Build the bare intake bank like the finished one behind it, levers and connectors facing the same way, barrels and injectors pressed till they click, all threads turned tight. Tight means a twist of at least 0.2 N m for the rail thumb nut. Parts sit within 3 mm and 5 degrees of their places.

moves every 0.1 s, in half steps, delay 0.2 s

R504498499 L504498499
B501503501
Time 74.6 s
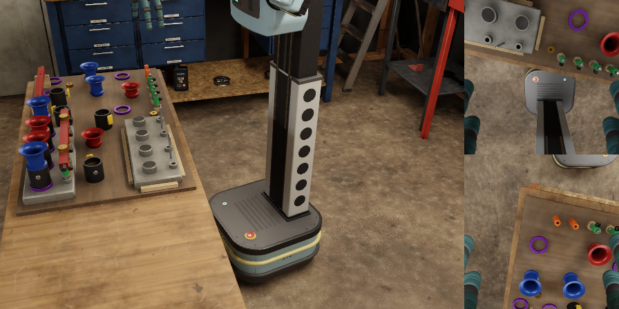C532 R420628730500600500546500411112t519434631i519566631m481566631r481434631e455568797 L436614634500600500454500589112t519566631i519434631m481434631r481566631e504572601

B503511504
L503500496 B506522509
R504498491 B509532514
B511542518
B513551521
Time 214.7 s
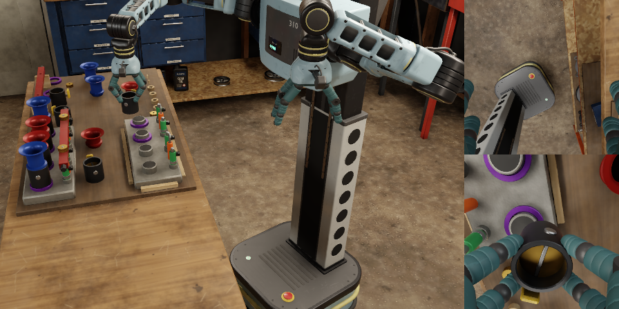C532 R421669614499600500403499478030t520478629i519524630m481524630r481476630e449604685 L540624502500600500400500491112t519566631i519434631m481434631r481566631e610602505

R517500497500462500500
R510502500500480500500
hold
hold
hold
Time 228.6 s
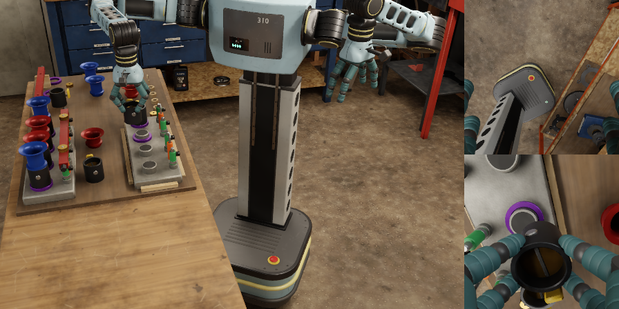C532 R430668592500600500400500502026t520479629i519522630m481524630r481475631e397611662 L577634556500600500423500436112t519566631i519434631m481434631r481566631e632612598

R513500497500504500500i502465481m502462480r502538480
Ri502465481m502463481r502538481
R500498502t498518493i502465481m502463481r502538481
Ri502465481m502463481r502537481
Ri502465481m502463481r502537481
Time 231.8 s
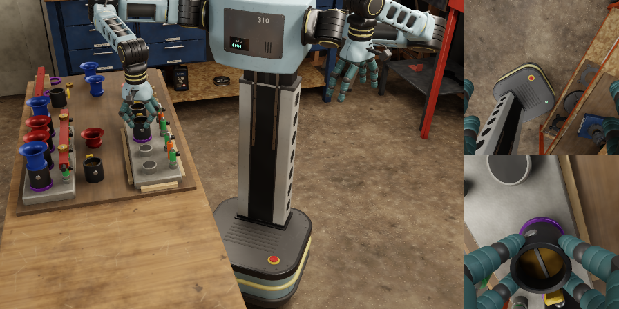C532 R431679591500600502400500507026t520479629i519521630m481524630r481475630e398614658 L577634557500600500423500436112t519566631i519434631m481434631r481566631e632612597

R502496500
hold
hold
R502498500t499517493i500471486m500469486r500532486
R502500500t499506498i500489497m500489497r500512497
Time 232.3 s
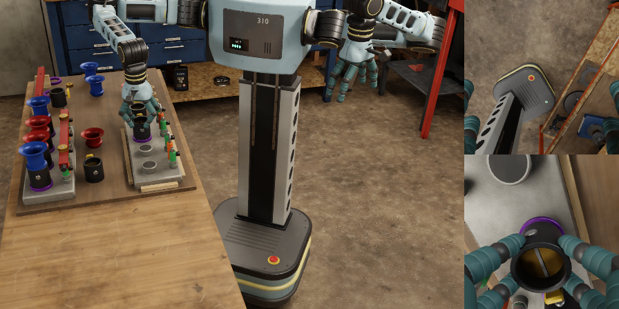C532 R432678591500600502400500507028t521479629i519522630m481525630r481474630e398614658 L577634557500600500423500436112t519566631i519434631m481434631r481566631e632612597

Rt500499500i500501500m500501500r500499500
R502498500t500497500i500503500m500503500r500497500
R500498500t500495500i500504500m500504500r500495500
R500494502t499490501i500509500m500507500r500492500
R500482502498500500500t498490502i500510501m500507501r500492501
R499466504496500501500t498493502i500507501m500505501r500496501
R499456506496502501500i500503501m500501501r500500501
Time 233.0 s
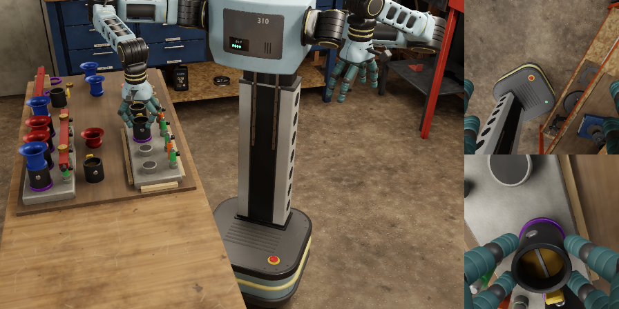C532 R432677591500600502400500507047t519468630i519532631m481533631r481466631e398613658 L577634556500600500423500436112t519566631i519434631m481434631r481566631e632612597

R492452511496508501500
R470460524498524500500m500499500r500501500
R444472543500544500500t500505500i500495500m500495500r500505500
R417484562500566500500m500495500
R400492577500580500500t500501500i500498500m500498500r500502500
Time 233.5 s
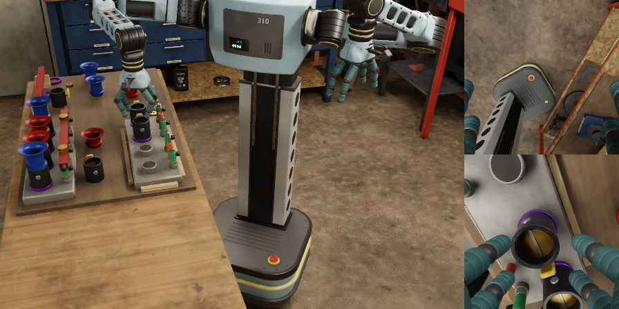C532 R426669595500600499403500523047t518469631i519532631m481532631r481468631e396612664 L577634556500600500423500436112t519566631i519434631m481434631r481566631e632612597

R393496584500588500500t500509498i500486497m500486497r500514497
R388500587502590500500t500501500i500498500m500498500r500502500
R388502587502590500500t500508498i500488497m500488497r500512497
R388504585502590500500t500497501i500504501m500504501r500496501
R388506587502592500500
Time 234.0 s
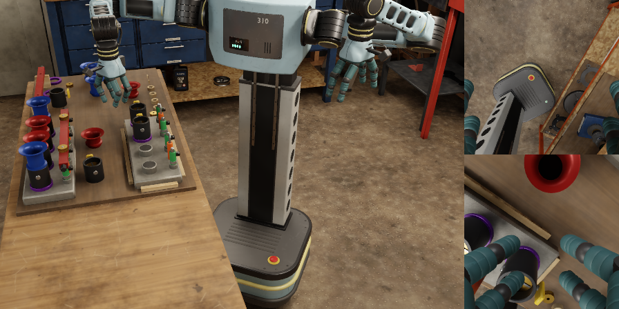C532 R405668610501600499430501572034t518474630i519524630m481524630r481476631e396619687 L577634557500600500423500436112t519566631i519434631m481434631r481566631e632612597

R388506587502592500500t500496501
R388506587502592500500
R388506587502590500500i500502500e523524548
R388508587502590502500
R388508585502590502500
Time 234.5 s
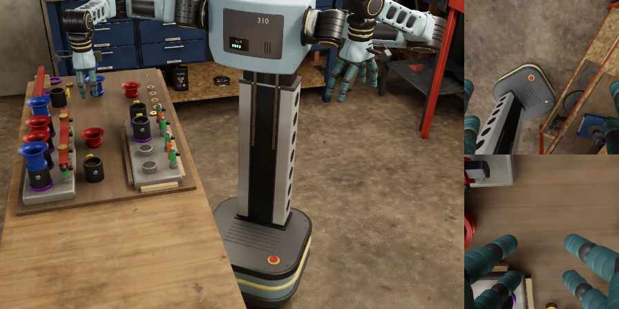C532 R382669628501600499489501599039t518472631i519527631m481527631r481473631e401624702 L577634557500600500423500436112t519566631i519434631m481434631r481566631e632612597

R388510585502592502500
R388508585502592500500
R388508587502592500500
R388510587504590503500e499502496
R390510585504590503500e493498486
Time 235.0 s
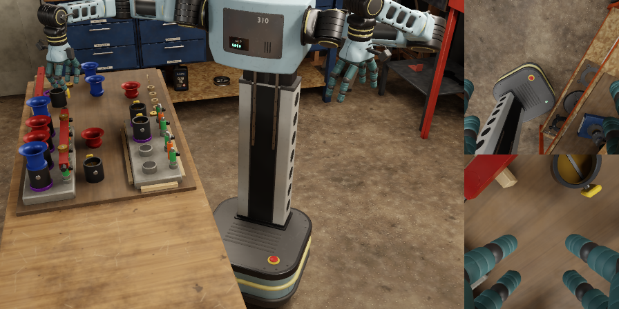C532 R356671647502600499558500581040t518472631i519528631m481527631r481472631e403626707 L577634557500600500423500436112t519566631i519434631m481434631r481566631e632612597

R393510582502588502500e488496477
R405508574502580502500
R417506562502566502500
R441504547504548503500
R461502531502532502500
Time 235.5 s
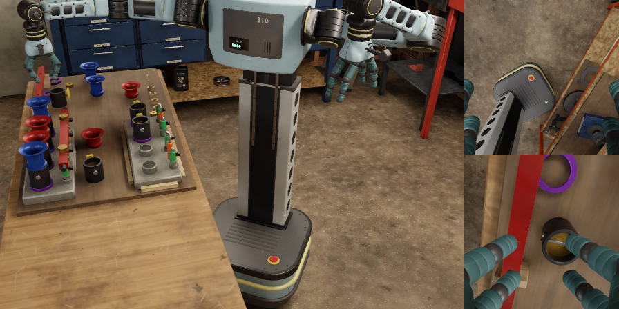C532 R335673663502600499593499536040t518472631i519528631m481528631r481472631e401625702 L576634557500600500423500436112t519566631i519434631m481434631r481566631e632612597

R480498516501518504500
R492498509
hold
hold
R500498500500500500500
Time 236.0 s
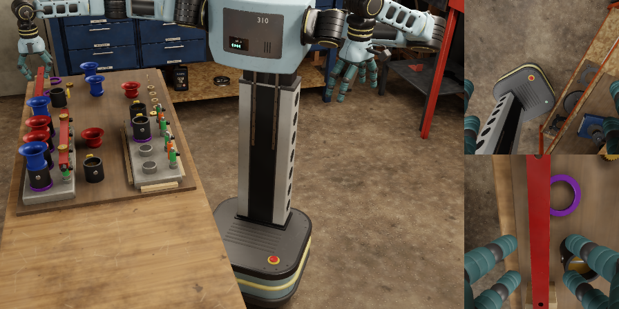C532 R331674666500600500597500526040t518472631i519528631m481528631r481472631e400623700 L577634557500600500423500436112t519566631i519434631m481434631r481566631e632612597

hold
hold
hold
R502514502
R500530502
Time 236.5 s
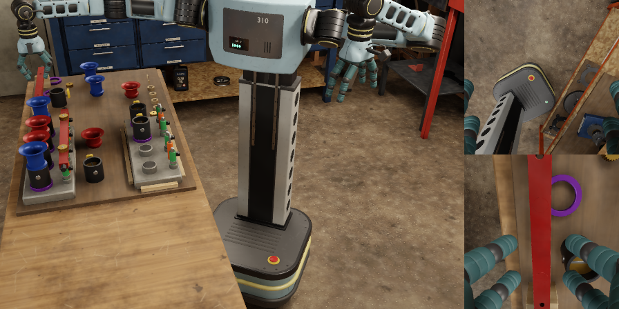C532 R331674665500600500597500526040t518472631i519528631m481528631r481472631e400623699 L576634557500600500423500436112t519566631i519434631m481434631r481566631e632612597

R500546502
R500550502t500506500i500494500m500494500r500506500
R502542500t500512500i500488500m500488500r500513500
R504530501t500512500i500488500m500488500
R504516503t500504499i500494498m500494498r500506498
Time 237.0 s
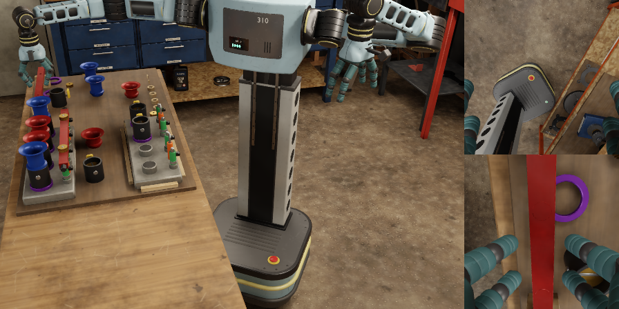C532 R331682665500600500597500526031t518477631i519524631m481523631r481477631e399624699 L576634557500600500423500436112t519566631i519434631m481434631r481566631e632612597

Rt500515494i500477490m500477490r500523490
R502504502t500525487i500463478m500463477r500537477
Rt500532480i500455466m500455465r500546464
R502502500t500532479i500455463m500454462r500546461
Rt500532479i500455463m500454462r500546461
hold
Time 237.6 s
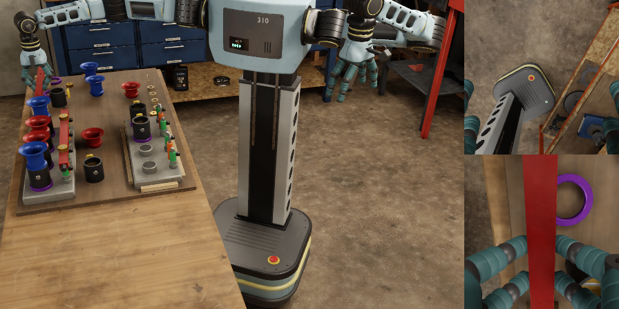C532 R331685665500600499597500526015t518485629i519516630m481516630r481485630e399624699 L577634557500600500423500436112t519566631i519434631m481434631r481566631e632612597

R502498502t500532480
R502484502
R502464502
R502430500
R507402497
R525386487
R547388471
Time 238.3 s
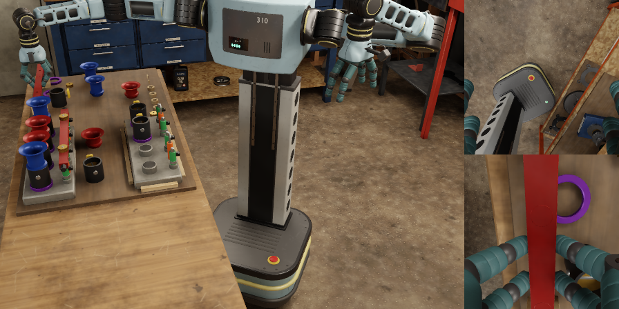C532 R330678666500600499597500526015t518485629i519516630m481516630r481485630e400623699 L576633557500600500423500436112t519566631i519434631m481434631r481566631e632612597

R576402451e507506514
R597416437e508512518
R614432426e507514514
R623442422
R627452418
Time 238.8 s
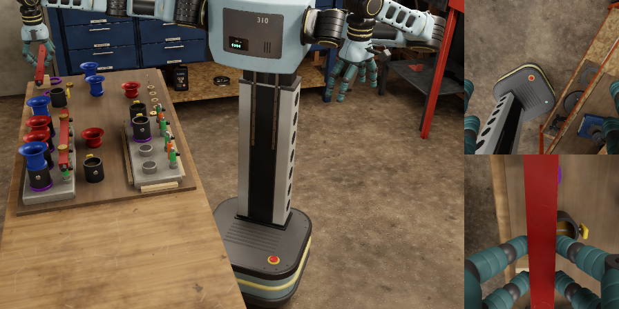C532 R343658657499600500597501526015t518485629i519516630m481516630r481485630e401624703 L576634557500600500423500436112t519566631i519434631m481434631r481566631e632612597

R628458416
R630464417
R630470417
R632474417
R632478415
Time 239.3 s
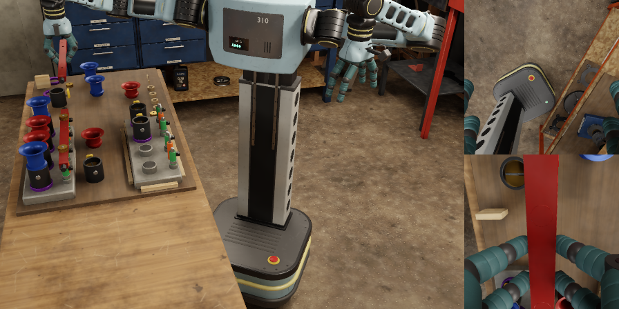C532 R371648638499600500597501526015t518485629i519516630m481516630r481485630e401623702 L576634557500600500423500436112t519566631i519434631m481434631r481566631e632612597

R632482415
R632484415
R632488415
R632492415e487456417
R632496415e491452408
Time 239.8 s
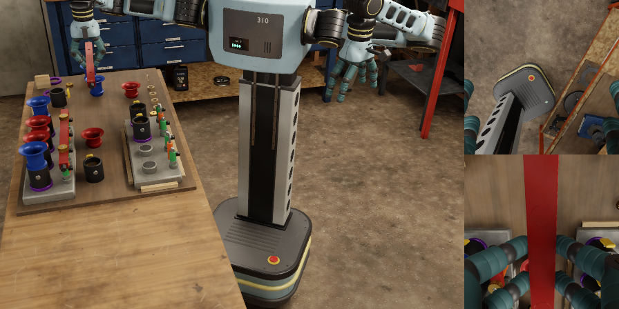C532 R398645620499600500597501526015t518485629i519516630m481516630r481485630e397617691 L577634557500600500423500436112t519566631i519434631m481434631r481566631e632612597

R632500415e497450399
R632504415e504450393
R632510415e512456386
R630518417e523458382
R627528418
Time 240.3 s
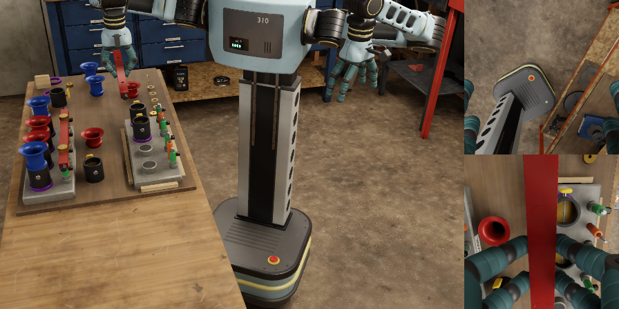C532 R425645601499600500597501526015t518485629i519516630m481516630r481485630e396607670 L577634556500600500423500436112t519566631i519434631m481434631r481566631e632612598

R618544425
R606560434
R575574454
R544578476
R520568492
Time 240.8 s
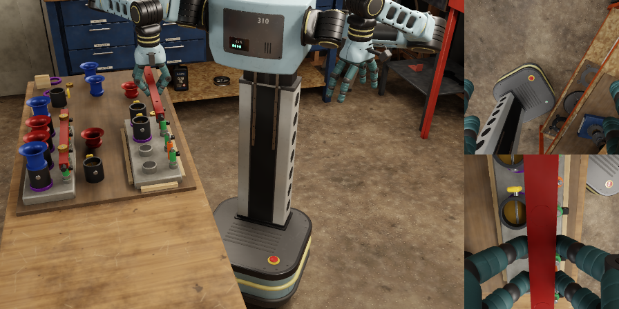C532 R447654587499600500597501526015t518485629i519516630m481516630r481485630e403604647 L577634556500600500423500436112t519566631i519434631m481434631r481566631e632612597

R506550501
R502528502
hold
hold
hold
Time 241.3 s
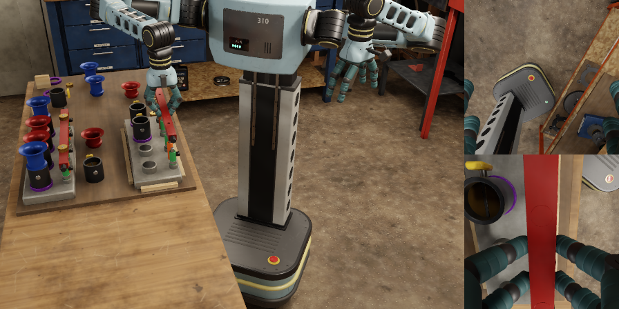C532 R451666584500600500597500526015t518485629i519516630m481516630r481485630e403607645 L577634556500600500423500436112t519566631i519434631m481434631r481566631e632612598

hold
R499500504
R499504506
R499508506
R499510504498500500500
R499512504
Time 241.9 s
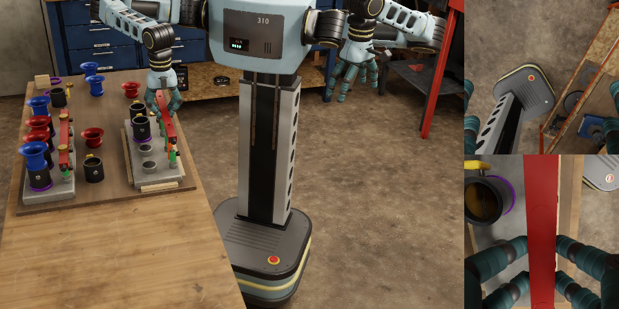C532 R451667585500600500597500526015t518485629i519516630m481516630r481485630e403608645 L577634556500600500423500436112t519566631i519434631m481434631r481566631e632612598

R500512502
R500512502
R500512502t500531481i500454462m500454461
R500514502
R500514502
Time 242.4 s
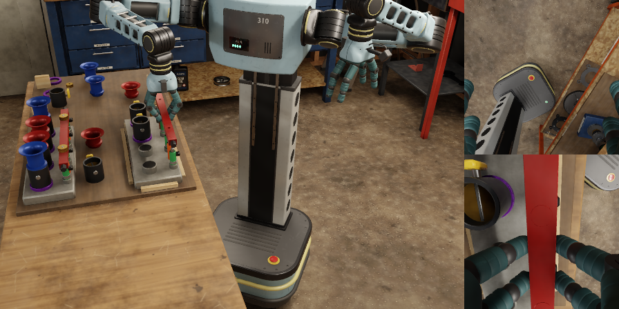C532 R450670585500600499597500526015t518485629i519516630m481516630r481485630e403609645 L577634557500600500423500436112t519566631i519434631m481434631r481566631e632612598

R500512502
R502512502
R502512502e503498495
R502514502
R500498502
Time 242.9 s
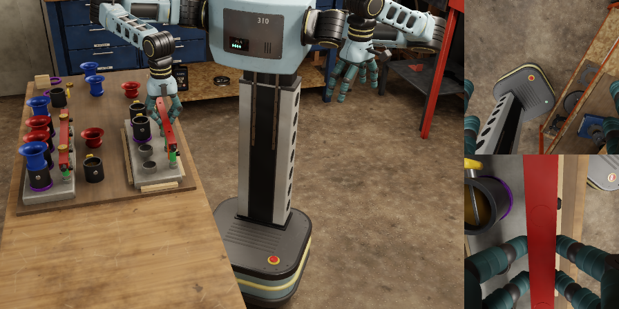C532 R451672585500600499597500526015t518485629i519516630m481516630r481485630e403610645 L577634557500600500423500436112t519566631i519434631m481434631r481566631e632612598

hold
hold
hold
hold
hold
hold
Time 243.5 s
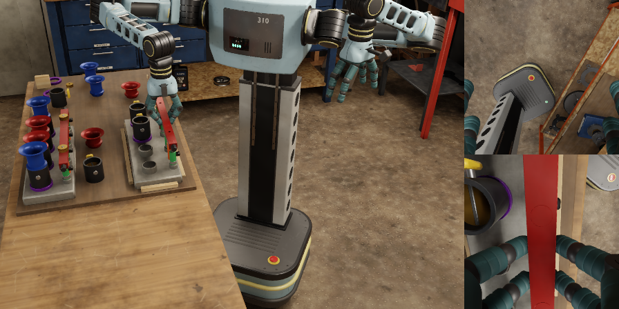C532 R451672585500600499597500526015t518485629i519516630m481516630r481485630e403609645 L577634557500600500423500436112t519566631i519434631m481434631r481566631e632612598

R500500502
R500502502
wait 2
R500504502
hold
R500500502
hold
R500500500
R498496500
R498498502
hold
R499496504
hold
R499500504
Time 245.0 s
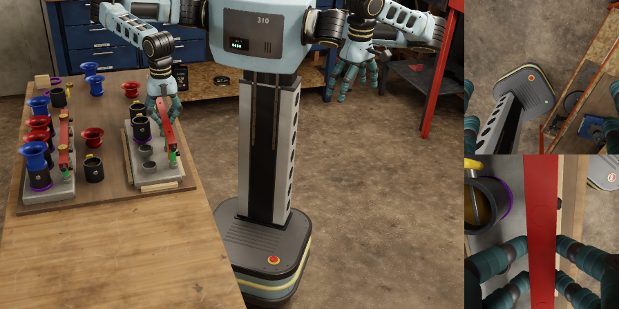C532 R450672585500600499597500526015t518485629i519516630m481516630r481485630e403609645 L577634556500600500423500436112t519566631i519434631m481434631r481566631e632612598

R499502504
R499504504
R502504502
R502506502
R502506502
R500506502
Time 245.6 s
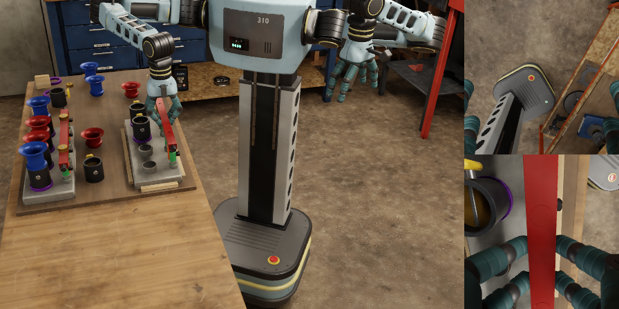C532 R450673585500600499597500526015t518485629i519516630m481516630r481485630e403610645 L577634556500600500423500436112t519566631i519434631m481434631r481566631e632612598

R500506502
R500506502
R500506502
R500504502
R500504502
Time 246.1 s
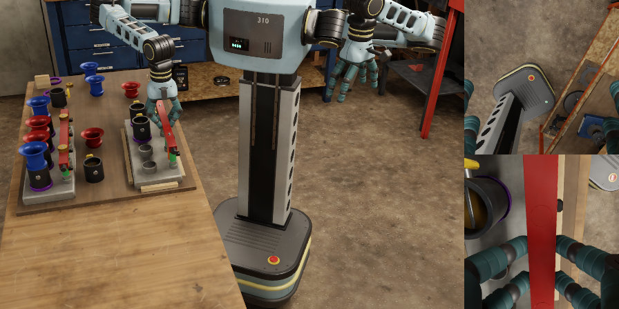C532 R450675585500600499597500526015t518485629i519516630m481516630r481485630e403610645 L577634556500600500423500436112t519566631i519434631m481434631r481566631e632612598

R500504502
R500506502
R502506502
R502504502
R500504502
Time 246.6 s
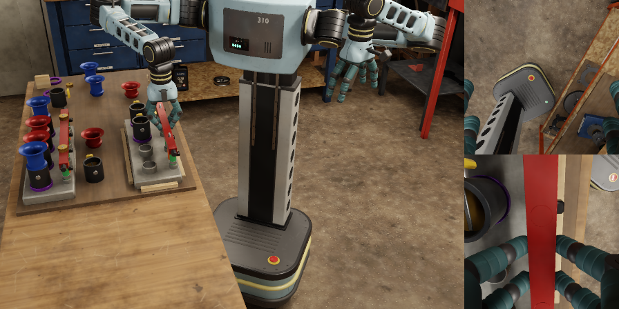C532 R450676585500600499597500526015t518485629i519516630m481516630r481485630e403611645 L577634556500600500423500436112t519566631i519434631m481434631r481566631e632612598

R500506502
R500508502
hold
R499506504
R499504504
hold
R500504502502500498500
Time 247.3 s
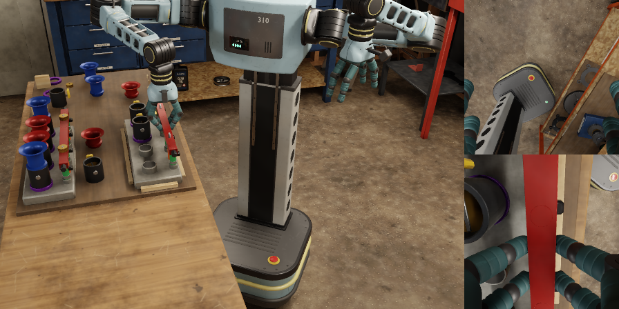C532 R450677585500600499597500526015t518485629i519516630m481516630r481485630e403611645 L577634556500600500423500436112t519566631i519434631m481434631r481566631e632612597

R500498502500500500500
hold
hold
Rt500530482m500454460r500546460
hold
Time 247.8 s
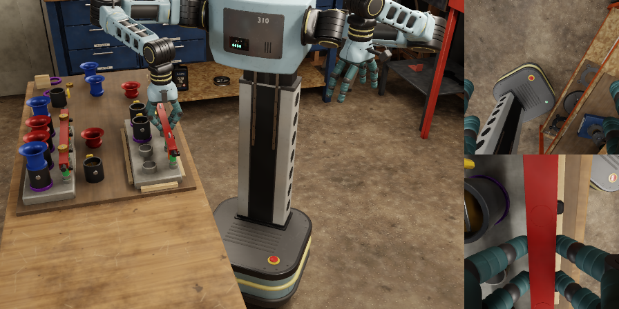C532 R450677585500600499597500526015t518484629i519516630m481516630r481485630e403611645 L577634556500600500423500436112t519566631i519434631m481434631r481566631e632612598

R500500502t500518492i500470483m500469482r500531482
R500502502t500502499i500497499m500497499r500503499
Rt500498500i500502500m500502500r500498500
Rt500496500i500504500m500504500r500496500
R500500502t500495500i500506500m500506500r500494500
R500498502t500493501i500507500m500507500r500493500
R499488504i500505501m500505501
R499474504t500497501r500497501
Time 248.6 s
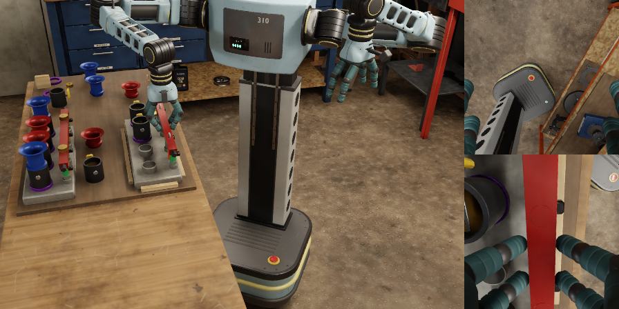C532 R450677585500600499597500526030t518477630i519523630m481523630r481477630e403611645 L577634556500600500423500436112t519566631i519434631m481434631r481566631e632612598

R489460512502498500500
R465452529502496500500
R438452552502492500500t500488500i500512500m500512500r500488500
R409460575500488500500
R391472592500486500500t500489500i500511500r500489500
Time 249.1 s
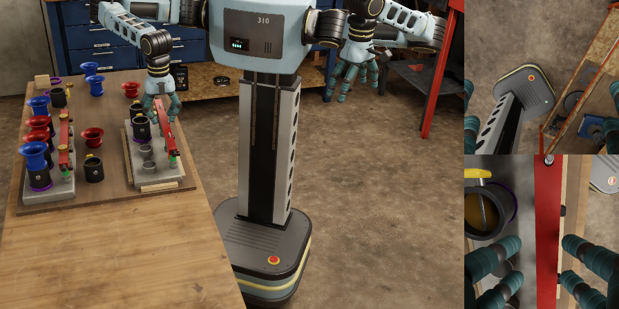C532 R444668590500600499596500529042t518470631i519529631m481529631r481471631e400609651 L577634556500600500423500436112t519566631i519434631m481434631r481566631e632612598

R381484600500484500500
R378492603502484500500
R376498603502484502500
R376502603502484502500
R378506603502484502500
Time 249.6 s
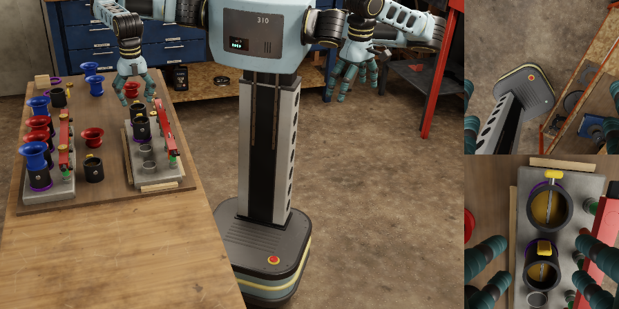C532 R422665608501600499592500538058t518463631i519537631m481536631r481463631e395616680 L577634557500600500423500436112t519566631i519434631m481434631r481566631e632612598

R378510603502484502500
R378512603502484502500e539542598
R376514603504484503500e538540582
R379516601502484500500
R379520601502484500500
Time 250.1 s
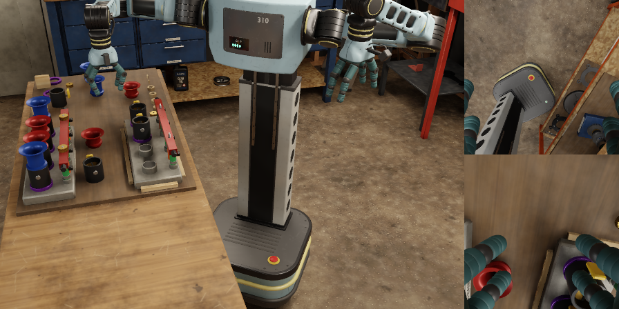C532 R396667629501600499587500549058t518463631i519537631m481536631r481463631e402625705 L577634557500600500423500436112t519566631i519434631m481434631r481566631e632612597

R378522603502484502500
R378522603502486502500e527514538
R380522604502486502500e521514527
R381526602502484502500e511506515
R381528602502484502500e507504508
